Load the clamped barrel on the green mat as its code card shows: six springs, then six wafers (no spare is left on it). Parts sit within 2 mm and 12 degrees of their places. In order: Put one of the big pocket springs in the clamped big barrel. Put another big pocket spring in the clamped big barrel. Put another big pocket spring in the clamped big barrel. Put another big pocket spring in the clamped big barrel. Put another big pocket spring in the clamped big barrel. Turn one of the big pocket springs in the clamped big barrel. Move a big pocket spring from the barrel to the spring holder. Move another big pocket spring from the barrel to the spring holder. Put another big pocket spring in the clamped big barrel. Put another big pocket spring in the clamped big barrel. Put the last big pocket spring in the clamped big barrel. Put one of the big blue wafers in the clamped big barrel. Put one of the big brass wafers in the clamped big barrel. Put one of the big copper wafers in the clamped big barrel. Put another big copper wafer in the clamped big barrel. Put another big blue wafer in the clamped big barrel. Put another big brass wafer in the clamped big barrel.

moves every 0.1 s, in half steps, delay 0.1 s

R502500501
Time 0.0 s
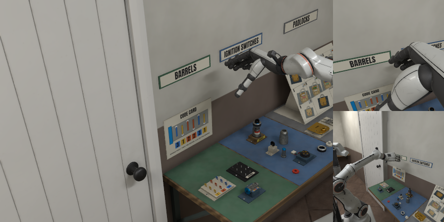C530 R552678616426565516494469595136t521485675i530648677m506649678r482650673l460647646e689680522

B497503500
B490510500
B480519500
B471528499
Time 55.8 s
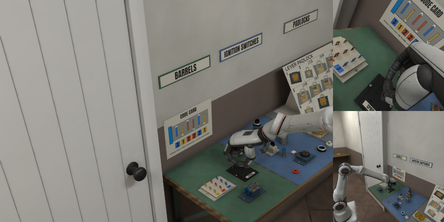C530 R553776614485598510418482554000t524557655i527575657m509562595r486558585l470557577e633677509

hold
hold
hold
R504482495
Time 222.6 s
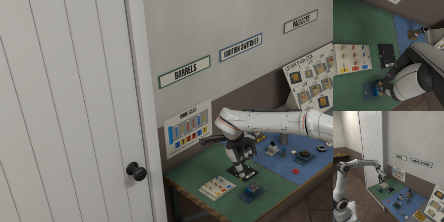C530 R553761578521595476517521596000t521555676i524574678m509562595r486559584l470557576e622677501

R514502496506532487500
R514502496504532487500
R512502495504532487500
R512502495503534484500
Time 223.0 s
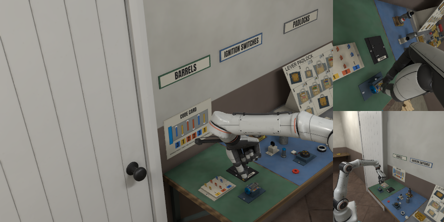C530 R556762577523594474542514590000t521555676i524574678m509562595r486559584l470557576e617679504

R511502497503534484500
R511504497501532484500
R513504498499532483500
R513504500499532483500
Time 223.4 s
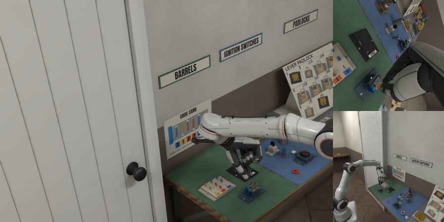C530 R558762576525592471565506576000t521555676i524574678m509562595r486559584l470557576e609683509

R510504501498528485500
R509506498498522487500
R507512498497516491500
R504516499497510495500
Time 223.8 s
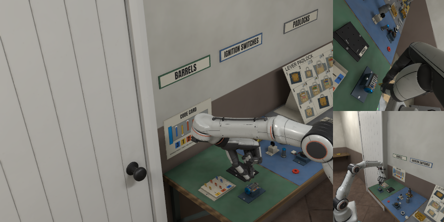C530 R560764575528589465581498559000t521555676i524574678m509562595r486559584l470557576e601690516

R504510499t501504499i500497499m500500499
hold
Rm500500501r499500501l500500501
Rt501503499
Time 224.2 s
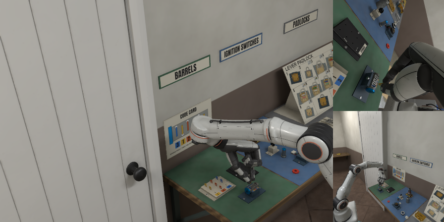C530 R560766575528588463583497556000t521556676i523574678m509563594r486559584l470557576e600691517

R502500501r500499501
R504510499
R506522500
R506522500
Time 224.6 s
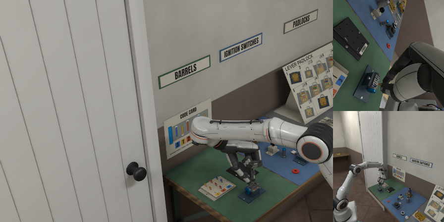C530 R561768575528588463583497556000t522555676i523575678m509562596r486559585l469557577e600691517

R506514500
R504508499
R502506499500500500500
hold
